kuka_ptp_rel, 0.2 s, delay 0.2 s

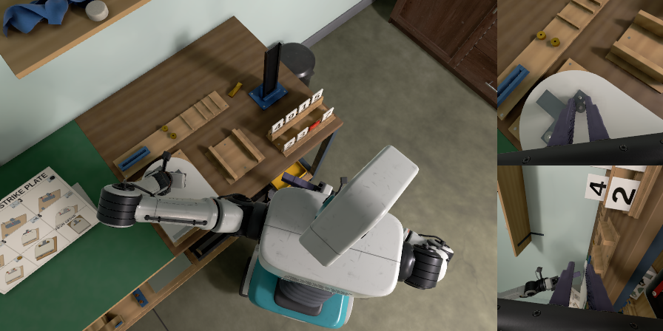R joints 21 32 -77 106 -7 11 -56, 301 144 102, 19 98 1, 1 1 -100, 22. L joints 26 132 -90 129 -135 3 55, 203 541 88, 41 9 -91, 19 -98 0, 19. Torso joints 332. Base. Camera -155 145 1388, 34 10 -94, 27 -96 -1

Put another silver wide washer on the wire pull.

R: PTP_REL {A1 0.04, A2 -0.03, A3 -0.02, A4 -0.05, A5 0.01, A6 0.00, A7 0.03}
L: PTP_REL {A1 -0.71, A2 -1.11, A3 1.43, A4 -0.66, A5 0.71, A6 0.63, A7 0.22}
L: GRIP(13.3)
